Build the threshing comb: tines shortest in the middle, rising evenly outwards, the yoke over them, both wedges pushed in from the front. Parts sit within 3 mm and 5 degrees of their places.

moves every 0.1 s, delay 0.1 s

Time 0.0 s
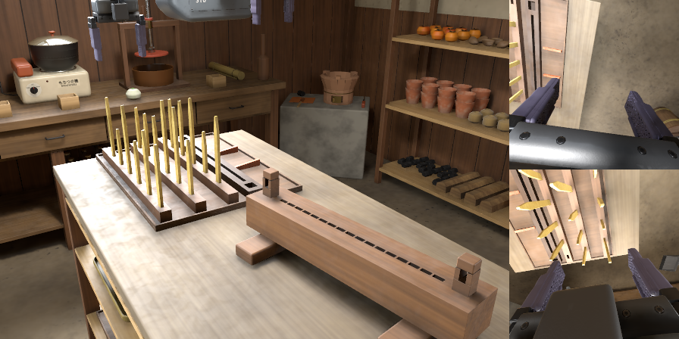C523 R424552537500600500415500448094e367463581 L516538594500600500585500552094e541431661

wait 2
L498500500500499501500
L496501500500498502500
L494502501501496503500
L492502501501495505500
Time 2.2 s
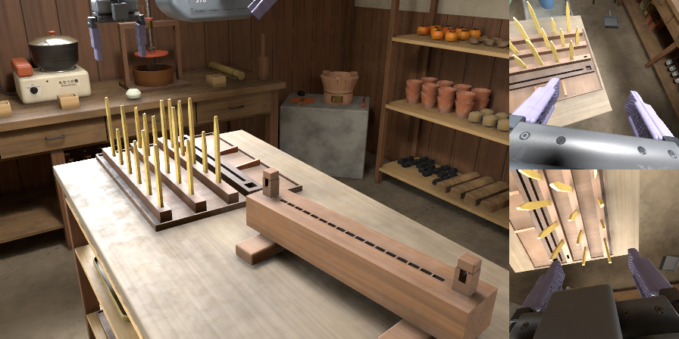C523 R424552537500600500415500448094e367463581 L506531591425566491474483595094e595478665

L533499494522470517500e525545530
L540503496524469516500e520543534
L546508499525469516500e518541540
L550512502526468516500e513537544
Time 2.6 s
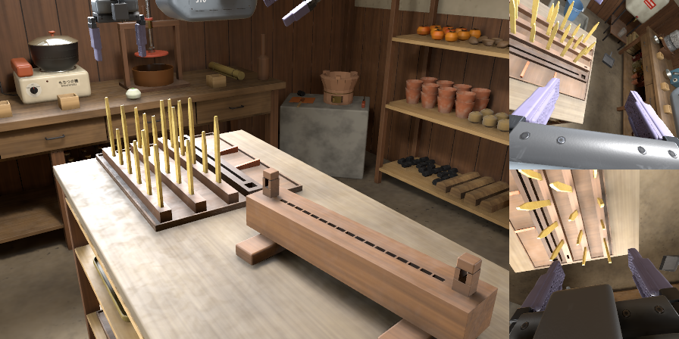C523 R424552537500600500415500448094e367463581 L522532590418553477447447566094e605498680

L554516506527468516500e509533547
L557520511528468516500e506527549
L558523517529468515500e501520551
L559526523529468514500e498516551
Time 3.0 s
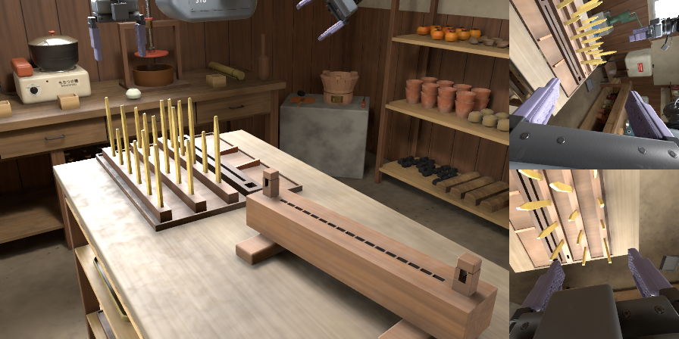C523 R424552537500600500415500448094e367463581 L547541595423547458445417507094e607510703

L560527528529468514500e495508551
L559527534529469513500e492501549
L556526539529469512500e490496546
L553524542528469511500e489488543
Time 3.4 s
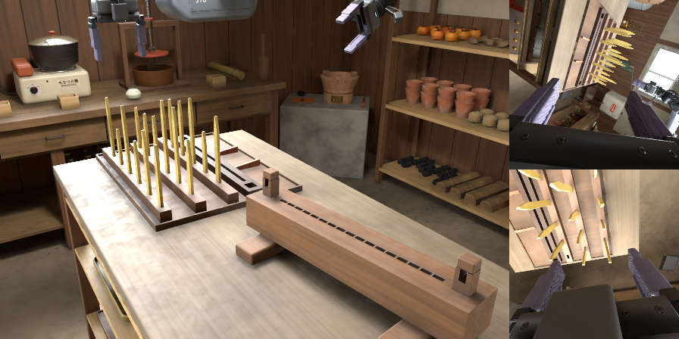C523 R424552537500600500415500448094e367463581 L574553610436555445475419448094e604511725

L551521546527469509500e487481540
L547517548526470508500
L543513549526471507500
L539509548525472505500e487471524
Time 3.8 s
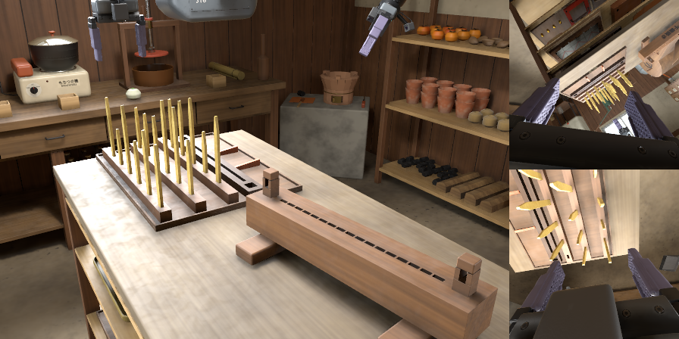C523 R424552537500600500415500448094e367463581 L597561635457572446523451416094e597501741

L535505546523473503500e487466519
L531503544522475502500e488464511
L528499541520476501500e488465507
L524496538519477500500e489467502
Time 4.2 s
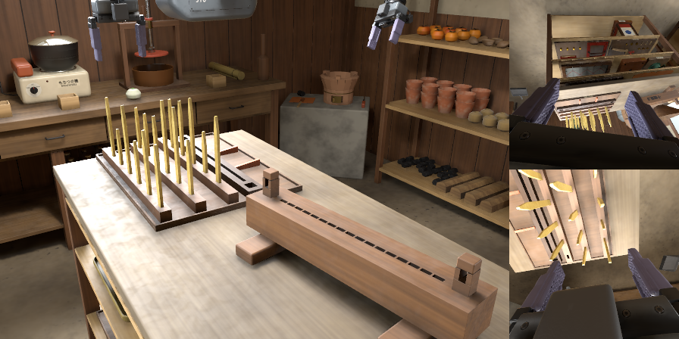C523 R424552537500600500415500448094e367463581 L609562652471585457553477419094e591486747

L521493534518479499500e490466499
L518493530517481498500e492468494
L515492526515483497500e492470492
L513492522514484497500e493473490
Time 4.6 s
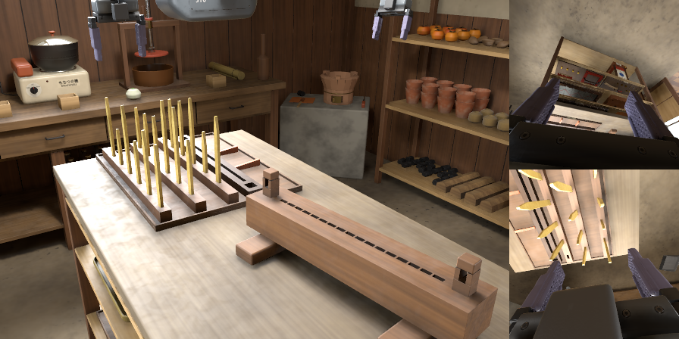C523 R424552537500600500415500448094e367463581 L617558666485595473576494435094e587471745

L511491519513486497500e494475488
L510491515511488496500e495477487
L508491512510489496500e495480487
L506492510509491497500e496483488
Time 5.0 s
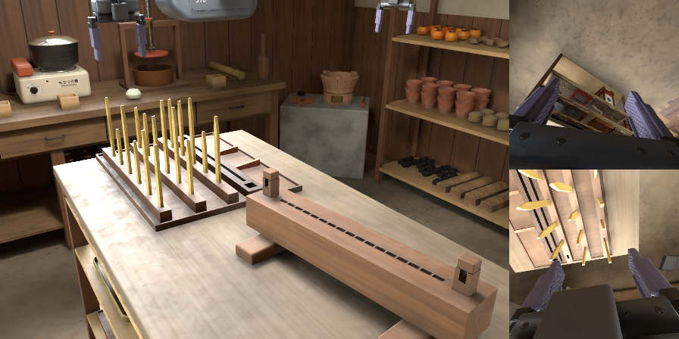C523 R424552537500600500415500448094e367463581 L622554673494599489587500451094e585461740

L505493508507492497500e497486489
L505494505506494497500e497488490
L503496504505495497500e498491491
L502497503503496498500e498493494
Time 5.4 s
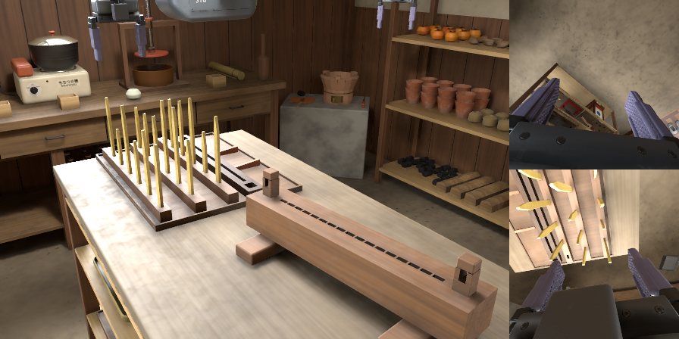C523 R424552537500600500415500448094e367463581 L624552676499600499592500461094e584456735

L502497502502498499500
hold
hold
hold
B500501498
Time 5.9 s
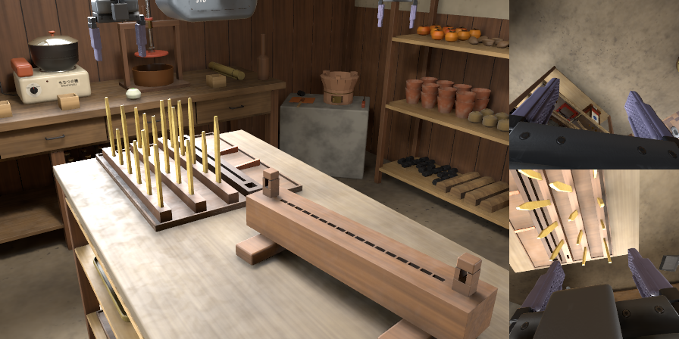C523 R424552537500600500415500448094e367463581 L624551676500600500593500462094e583454734

B500502495
B499503490
B499505484
B499507479
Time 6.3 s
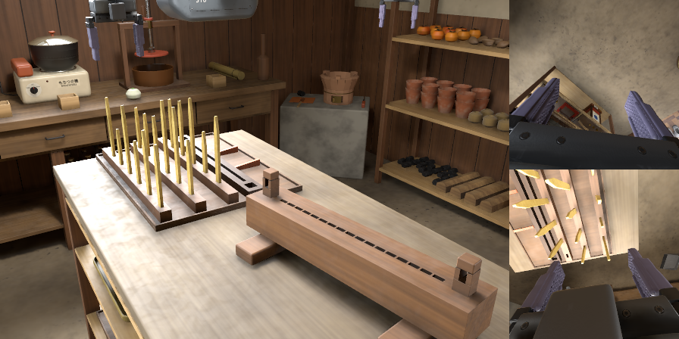C523 R420552540500600500413500451094e366463585 L625551671500600500591500458094e586454731

B498508474
B498510470
B498511465
B498513461
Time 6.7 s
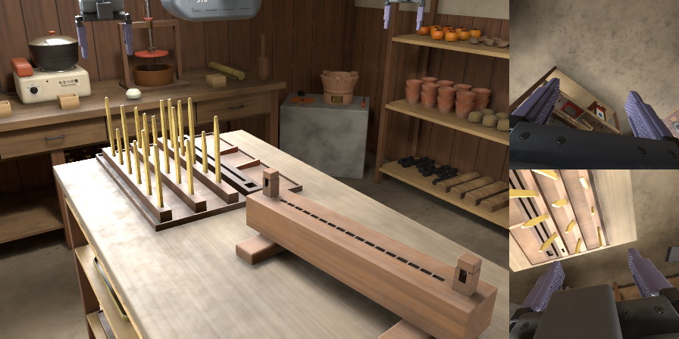C523 R410552548500600500408500460094e361463597 L627551658500600500586500450094e594454723

B497514456
L500500500 B497516452
B497517448
B497518444
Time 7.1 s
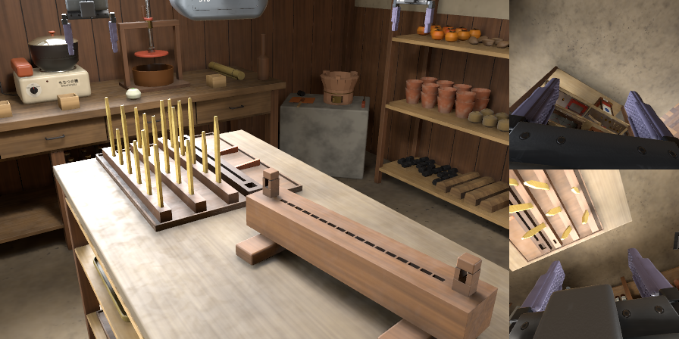C523 R398552560500600500404500473094e355463618 L628551641500600500579500439094e605454708

B497519440
B497521437
B497522434
B496523431
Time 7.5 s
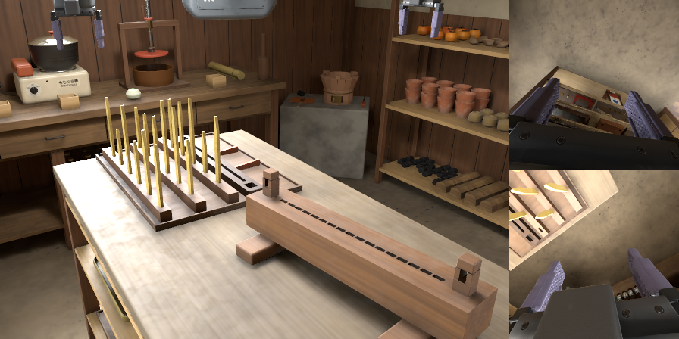C523 R384552581500600500400500492094e353463646 L625551615500600500565500424094e615454685

B496523428
B497524426
B497525423
B496526422
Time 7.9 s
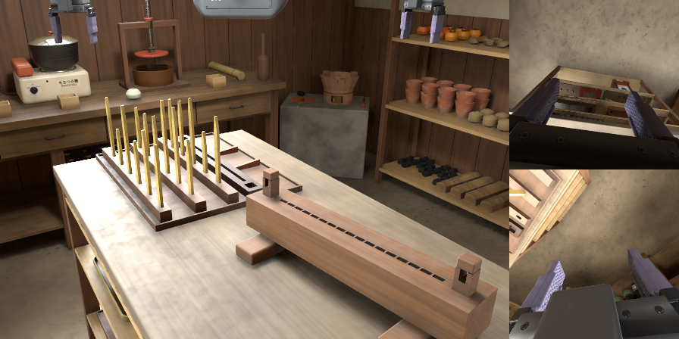C523 R373552609500600500401500515094e358463679 L615551587500600500546500411094e622454657

B496526420
B496527418
B496527418
B496527417
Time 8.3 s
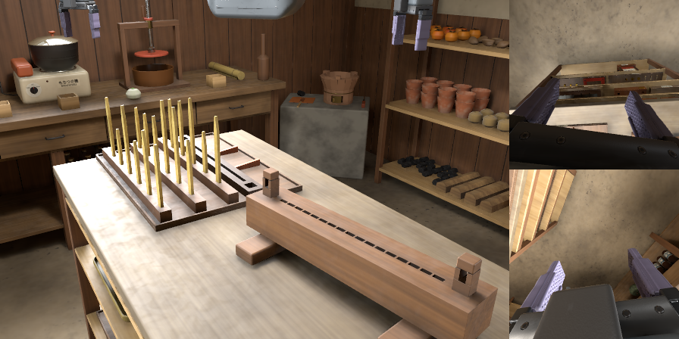C523 R368552641500600500408500540094e371463713 L598551559500600500522500403094e621454625

B497527416
B497528416
B496528416
B496527416
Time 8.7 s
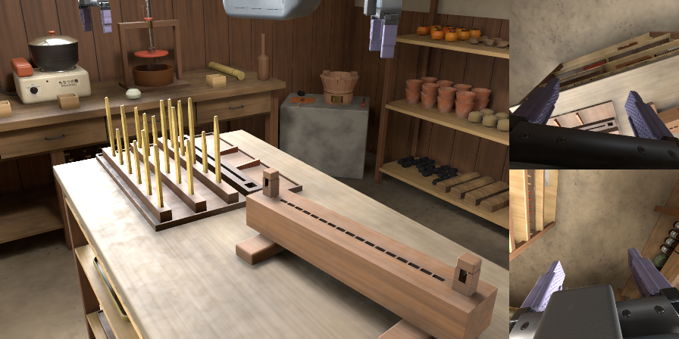C523 R372552675500600500422500562094e394463743 L572551535500600500496500400094e612454593

B496527417
B496527418
B496526420
B496525422
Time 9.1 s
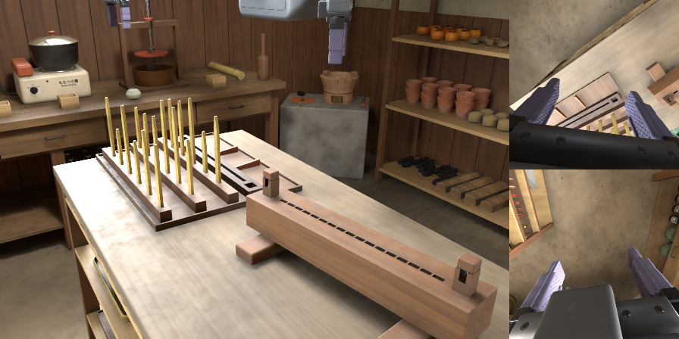C523 R385552706500600500440500580094e423463766 L542551520500600500471500404094e596454566

B497525423
B497525425
B496524428
B496523431
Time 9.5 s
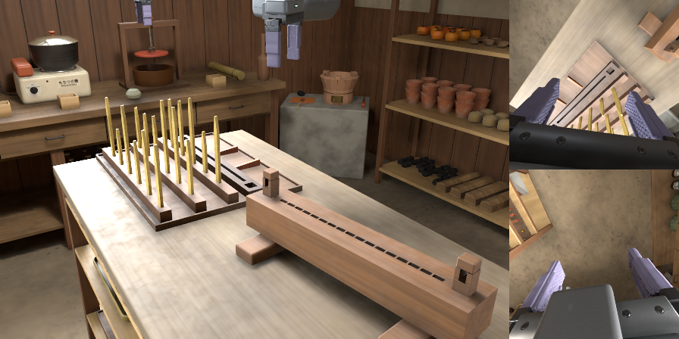C523 R402552730500600500460500592094e454463780 L513551513500600500450500414094e575454545

B497522433
B497520436
B497519440
B497518444
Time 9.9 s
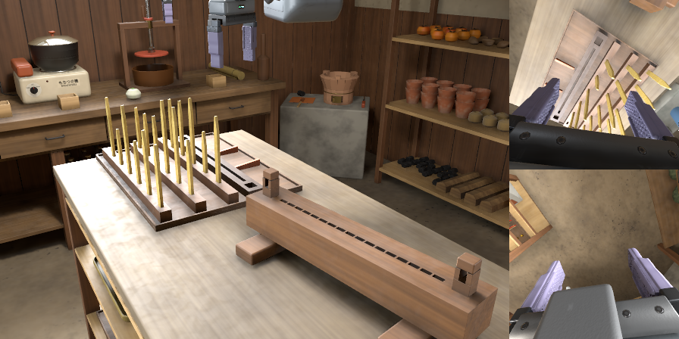C523 R424552749500600500482500598094e482463786 L483551513500600500432500427094e554454531

B497517447
B497516451
B497515456
B498513460
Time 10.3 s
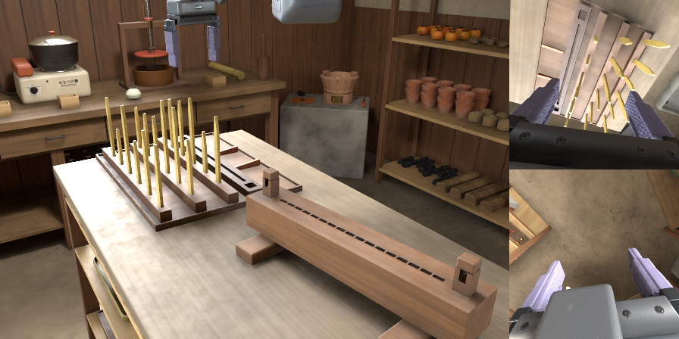C523 R438552758500600500495500600094e504463787 L466551516500600500423500437094e536454524

B498511465
B498510470
B498509474
B499507478
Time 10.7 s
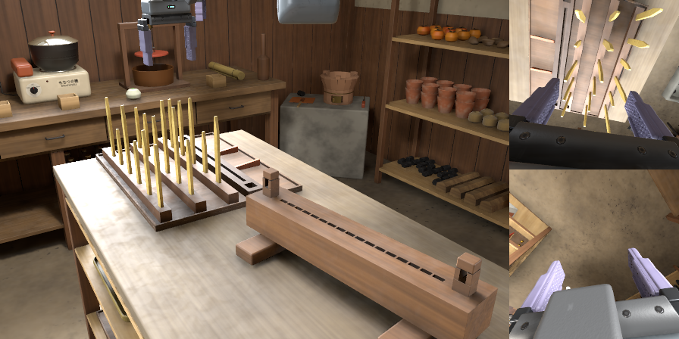C523 R450552763500600500505500600094e518463785 L454551519500600500417500445094e524454521

B499505484
B499503489
B500502494
hold
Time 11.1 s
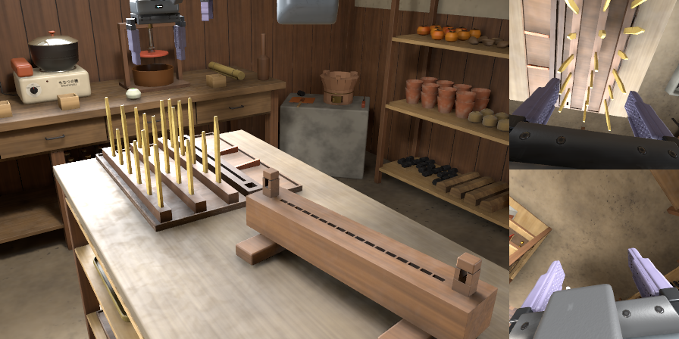C523 R455552765500600500509500600094e523463785 L449551521500600500415500448094e520454520

hold
hold
hold
L500510498500500500460
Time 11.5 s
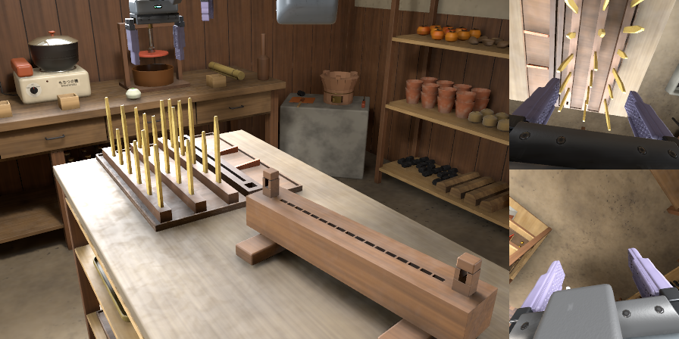C523 R454552765500600500508500600094e523463785 L449552521500600500415500448094e520454520

L501522497500500500460
L502532496500500500460
L502537494
L501532496500500500460
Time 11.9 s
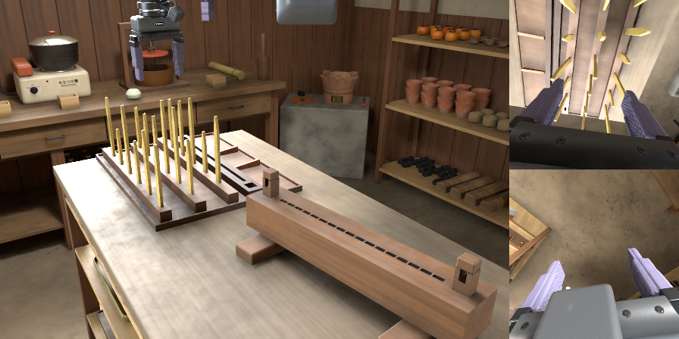C523 R454552765500600500508500600094e523463785 L450564519500600501415500448069e517461516

L501522498499500500460
L500511499499500500466
L500504500
L499501500
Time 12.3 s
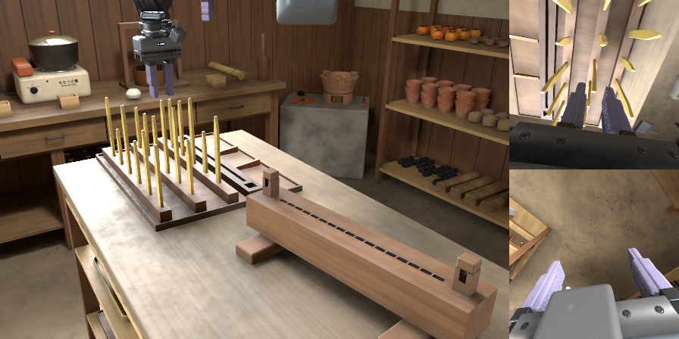C523 R454552765500600500508500600094e523463785 L450571519500600500415500448020e515465514

hold
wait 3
L500515500
L501529500500501501493
L501531501
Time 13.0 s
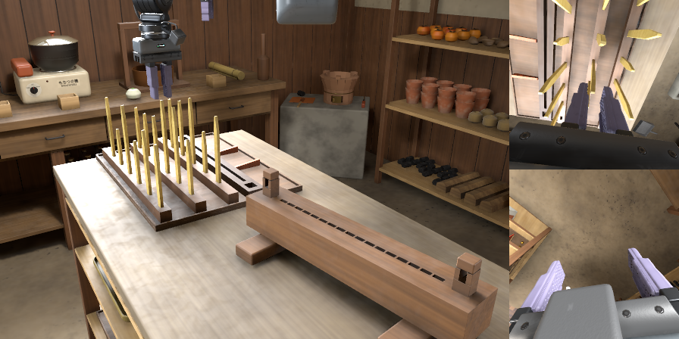C523 R454552765500600500508500600094e523463785 L450577519500600500415500448020e514469513

L500524501e492513496
L500513500
L500504500500500500500
hold
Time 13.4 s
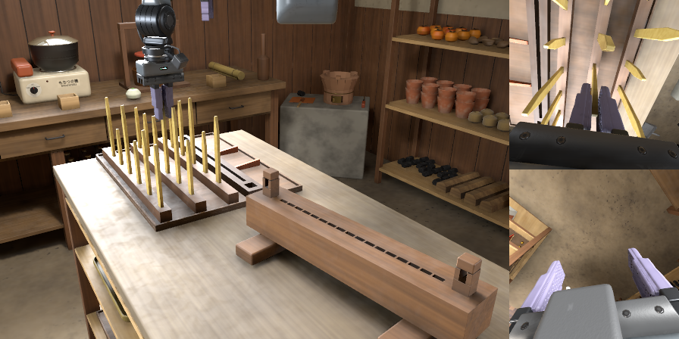C523 R454552765500600500508500600094e523463785 L450584519500600500414500448013e512472511

L500500500500500500487
hold
hold
hold
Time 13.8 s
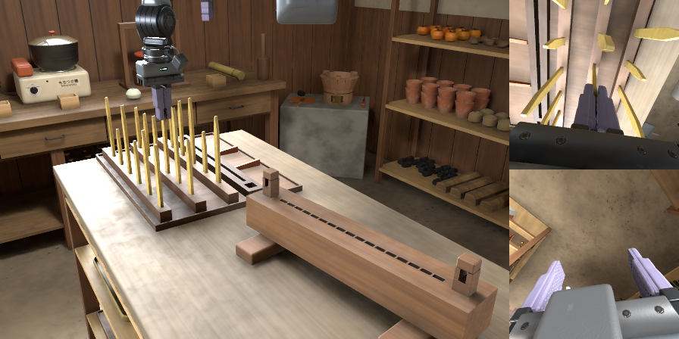C523 R454552765500600500508500600094e523463785 L450584519500600500414500448006e512472511

L500498500
L500488500
L500477500
L500465499
L504459500
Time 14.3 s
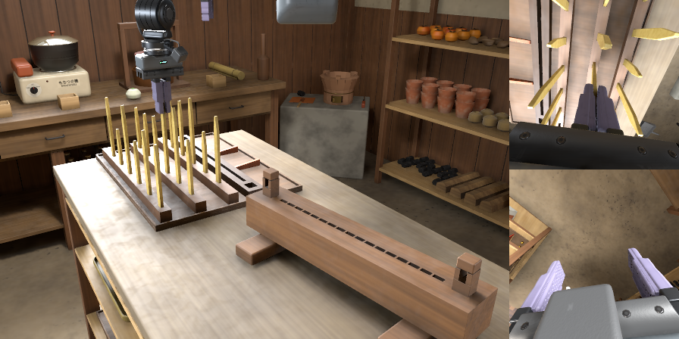C523 R454552765500600500508500600094e523463785 L450577519500600500414500448006e515466513

L514466498
L526478495501499499500
L534485486501498499500
L536487475500497500500e534482511
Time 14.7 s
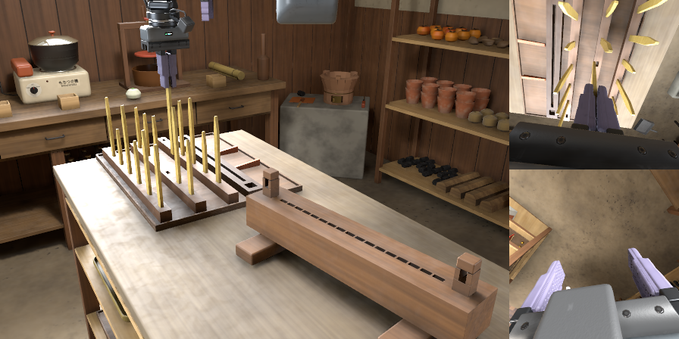C523 R454552765500600500508500600094e523463785 L458563517500600500415500448006e527458517

L534488465500497500500
L530489459500498500500
L530489458500498500500
L532488460499497499500
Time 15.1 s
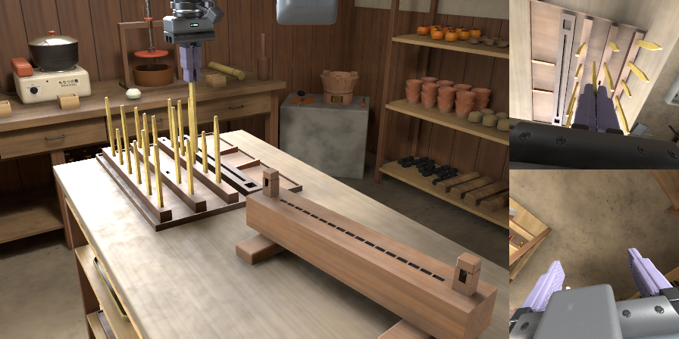C523 R454552765500600500508500600094e523463785 L473558501499600501417500444006e539452522

L532488461
L533489461500498500500
L533489461500497500500
L533488461
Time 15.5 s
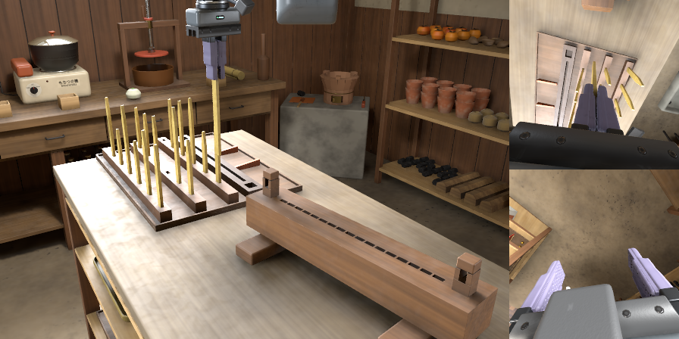C523 R454552765500600500508500600094e523463785 L488553484500600501419500441006e544449525

L533488461499498500500
L534488461499497500500
L533489461500497500500
L533489461500498500500
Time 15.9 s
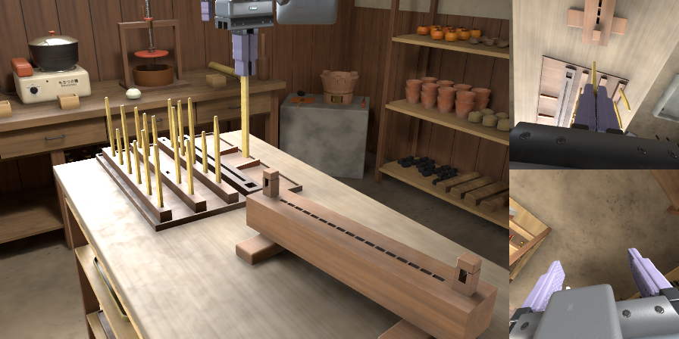C523 R454552765500600500508500600094e523463785 L503547467499600500421500438006e545449525

L531490464500498499500
L528493468499498499500
L520501477499498500500
L511509486
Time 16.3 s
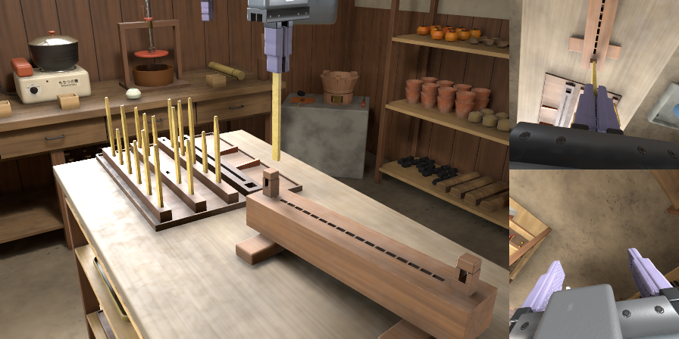C523 R454552765500600500508500600094e523463785 L517544451500600500424500435006e542452523

L504508494
L501504499
L500501500
hold
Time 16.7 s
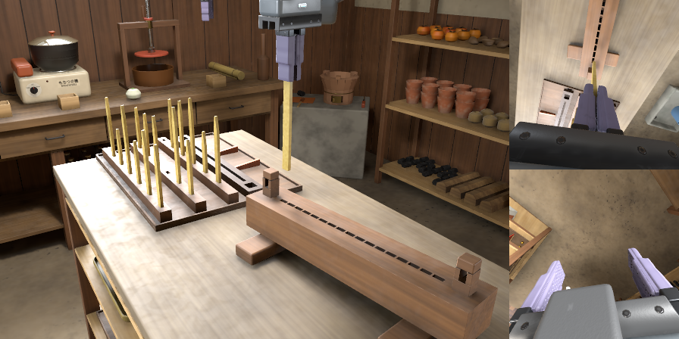C523 R454552765500600500508500600094e523463785 L518547449500600500424500435006e542453521

hold
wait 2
L499509502
L498520504
L498527505
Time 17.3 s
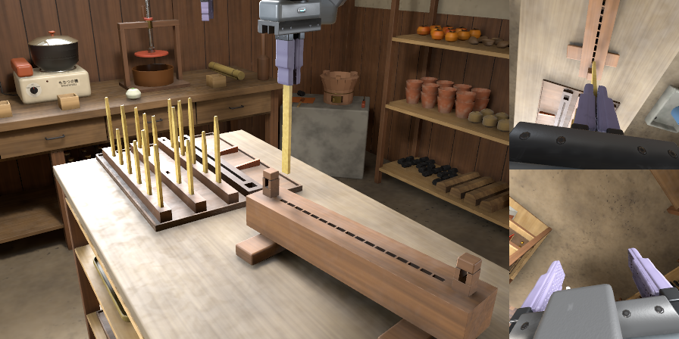C523 R454552765500600500508500600094e523463785 L518553450500600500424500435006e543455520

L499527503
L499521501
L500512500
L500505500
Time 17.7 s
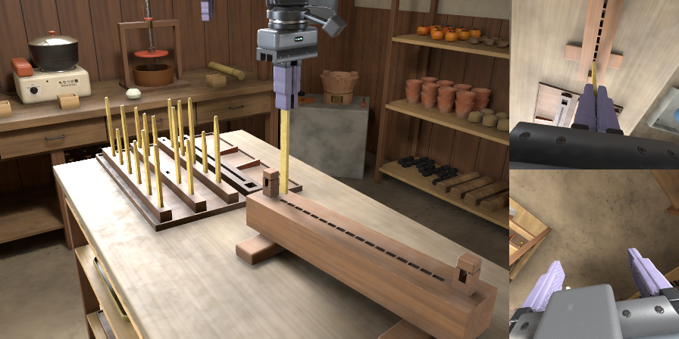C523 R454552765500600500508500600094e523463785 L517560451500600500424500435006e544459518

L500502500
hold
hold
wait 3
L500503500
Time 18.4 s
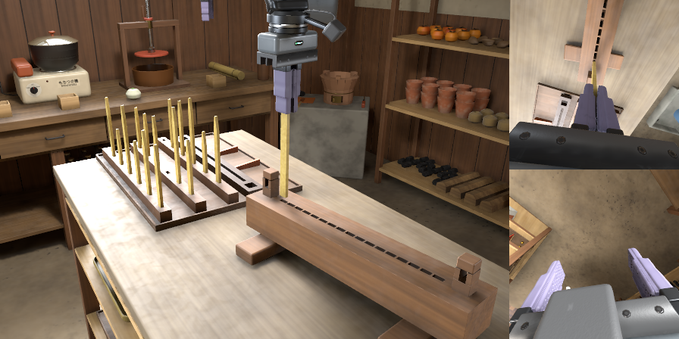C523 R454552765500600500508500600094e523463785 L517561451500600500424500435006e544459518

L500507500
L500509500
L501509500
L501506500
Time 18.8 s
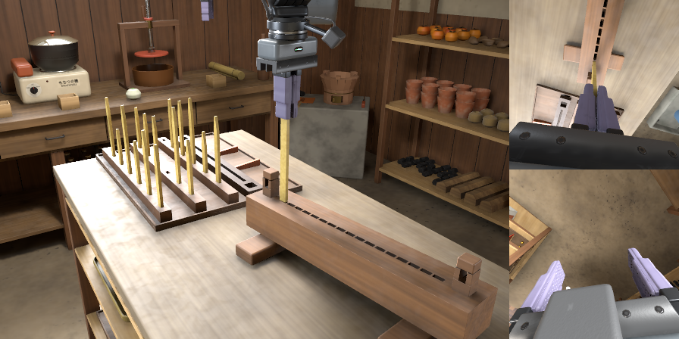C523 R454552765500600500508500600094e523463785 L518564451500600500424500435006e545461517

L500502500
hold
hold
L500509500
L500517500
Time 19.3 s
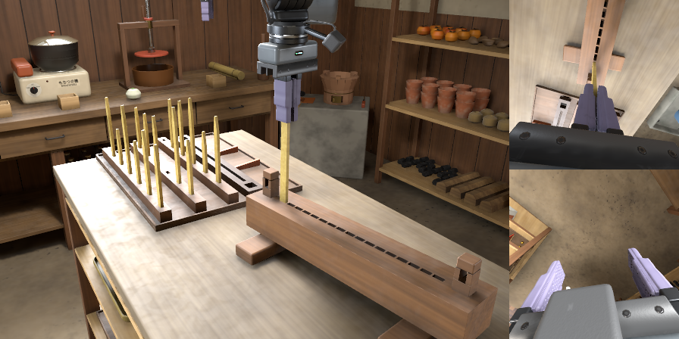C523 R454552765500600500508500600094e523463785 L518568451500600500424500435006e545462516

L500517500
L500512500500501500514
L500506500
L500502500500500500500
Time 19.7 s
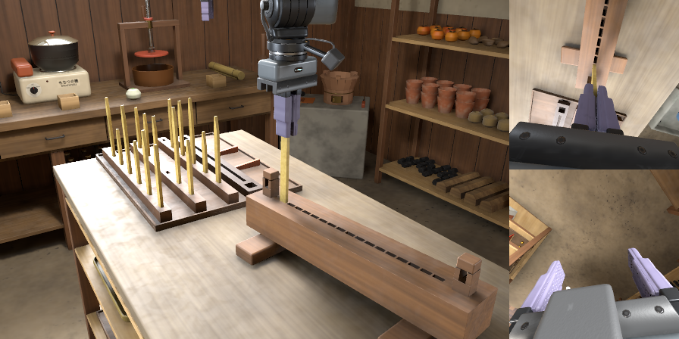C523 R454552765500600500508500600094e523463785 L518572451500600500423500436006e544465514

hold
hold
hold
L500498500
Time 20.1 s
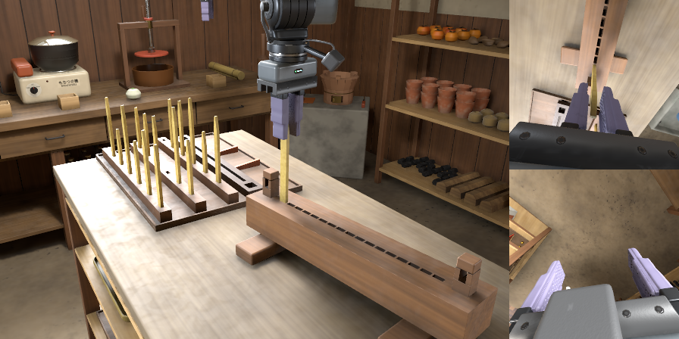C523 R454552765500600500508500600094e523463785 L518572451500600500423500436020e544465514

L500487500
L499474500
L497463501
L494460505
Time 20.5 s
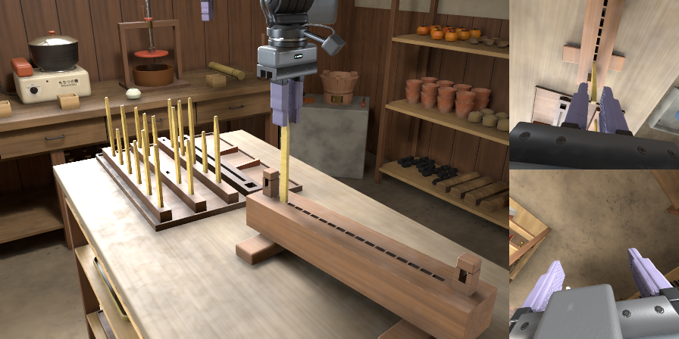C523 R454552765500600500508500600094e523463785 L517562451500600500423500436020e544460517

L485470512500501500500
L475485519
L467497525500501500500
L462503529501502500500e492495502
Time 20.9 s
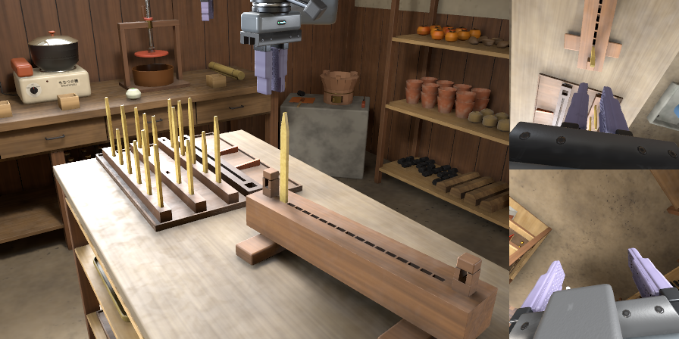C523 R454552765500600500508500600094e523463785 L507553459500600500423499437020e544454521

L460506531501502500500
L459507531500502500500
L459507531500502500500
L460507531500502500500
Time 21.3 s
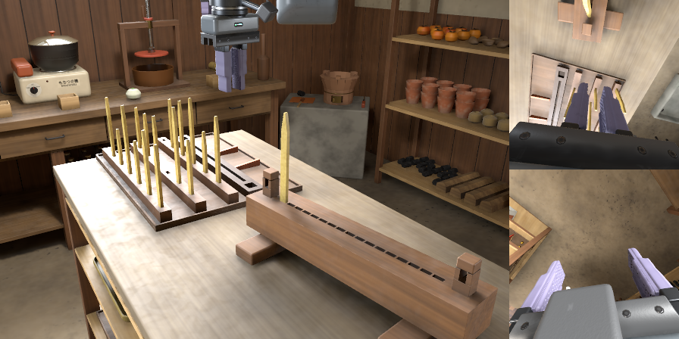C523 R454552765500600500508500600094e523463785 L488556472500600500421500439020e539454521

L460506531500502500500
L460506531500502500500
L459507531501502500500
L460507531501502500500
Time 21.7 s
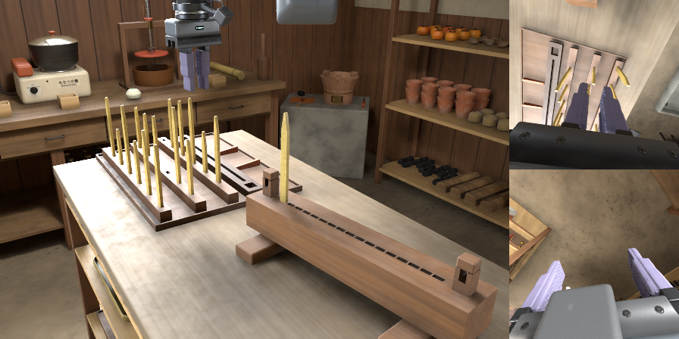C523 R454552765500600500508500600094e523463785 L468559488500600500419500442020e531457518

L460506531500502500500
L460506531500503501500
L459507531e470509498
L459507530500502500500
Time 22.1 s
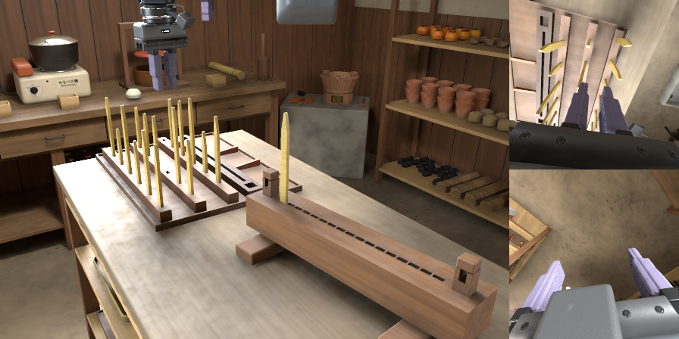C523 R454552765500600500508500600094e523463785 L452562500500600500417500445020e519461516

L460507530500502500500
L460507530500502500500
L461510529500502500500
L465514527501502501500
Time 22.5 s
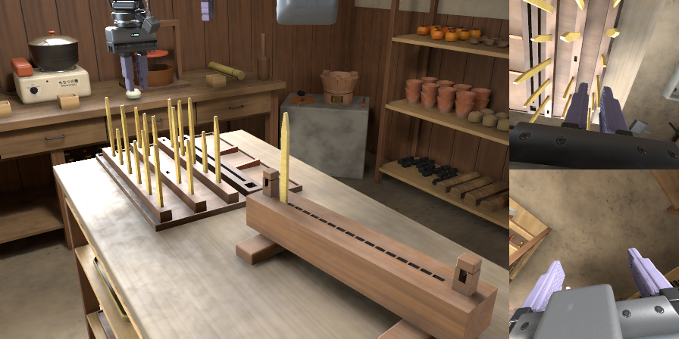C523 R454552765500600500508500600094e523463784 L434566513501600500415501447020e502465518

L477518519
L488519510500501501500
L495513504
L498505501
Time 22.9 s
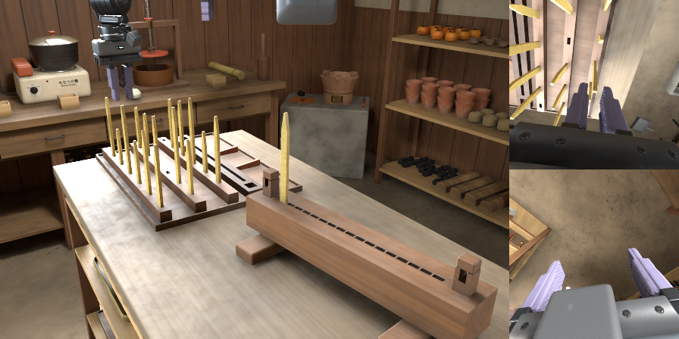C523 R454552765500600500508500600094e523463785 L427573519500600500414500448020e494468520

L500501499500500500500
hold
hold
L500500500
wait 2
L500514500
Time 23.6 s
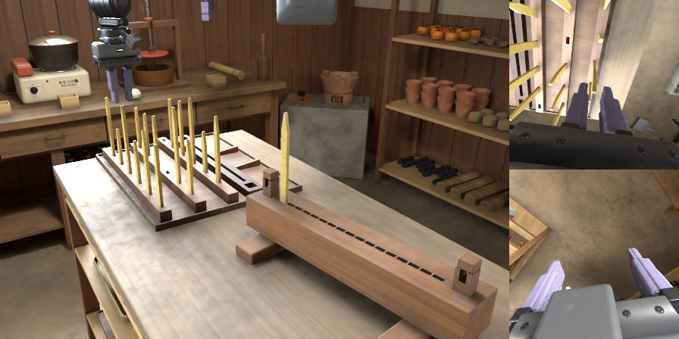C523 R454552765500600500508500600094e523463785 L427573518500600500414500448020e494468520

L499528500500500500493
L500531500
L500524500
L500514500
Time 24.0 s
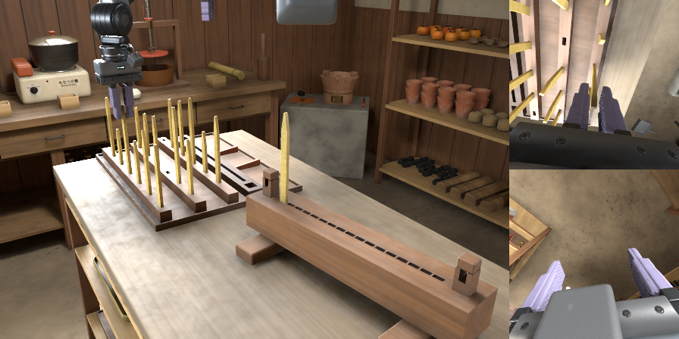C523 R454552765500600500508500600094e523463785 L427585518500600500414500448013e490473519

L500504500
hold
L500500500500500500487
hold
